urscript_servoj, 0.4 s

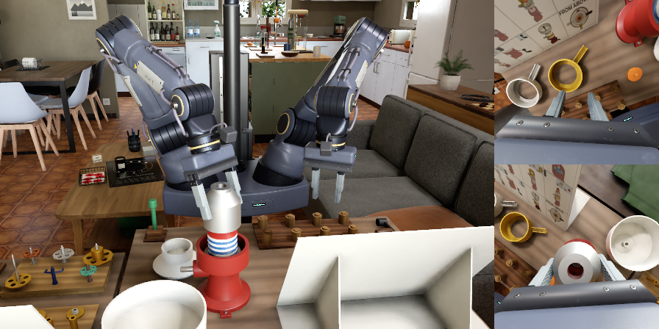R joints -4 28 20 94 -27 50 -7, 518 -74 227, 26 23 -94, 65 -76 -1, 80. L joints 13 24 32 101 -34 69 3, 441 178 202, 0 0 -100, -50 -86 0, 42. Torso joints 468. Base. Camera 1280 -121 614, -93 12 -36, 13 99 0
servoj([-0.0620, 0.4880, 0.3540, 1.6445, -0.4710, 0.8729, -0.1156]) # right
rq_move(70) # right
servoj([0.2313, 0.4230, 0.5667, 1.7572, -0.6004, 1.2082, 0.0508]) # left
rq_move(157) # left
set_torso([0.468])
set_base([0.000, 0.000, 0.0000])

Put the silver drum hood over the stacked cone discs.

servoj([-0.0519, 0.5515, 0.3096, 1.7216, -0.5212, 0.7293, -0.0886]) # right
rq_move(93) # right
set_base([0.000, 0.000, 0.0001])
